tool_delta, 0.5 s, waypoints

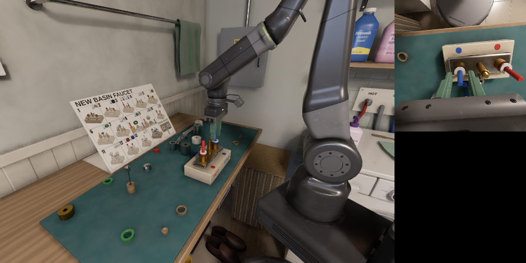R 71 311 640, 0 100 0, -50 0 -86, 32. Base. Camera 441, 0 42 91, 100 0 0

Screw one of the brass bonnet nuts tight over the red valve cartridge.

R475549453500500499514
